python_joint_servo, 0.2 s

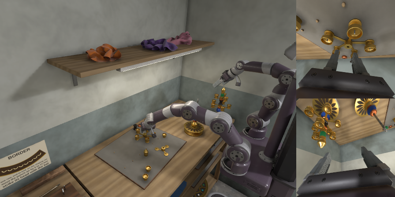R joints 15 -18 -8 122 1 46 -1, 373 -270 378, 59 -15 -79, 25 97 0, 94. L joints 10 42 28 57 48 33 -77, 674 208 66, 52 -31 -80, 51 86 -1, 42. Torso joints 596. Base. Camera -61 1011 843, 60 -67 -43, -74 -67 2
right.servo_j([0.265, -0.313, -0.143, 2.129, 0.015, 0.808, -0.020])
right.gripper.move(0.094)
left.servo_j([0.177, 0.732, 0.493, 0.987, 0.833, 0.572, -1.348])
left.gripper.move(0.042)
torso.move(0.596)
base.move(0.000, 0.000, 0.000)

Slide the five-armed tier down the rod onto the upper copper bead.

right.servo_j([0.265, -0.315, -0.143, 2.130, 0.015, 0.809, -0.020])
left.servo_j([0.188, 0.774, 0.482, 0.950, 0.831, 0.598, -1.375])
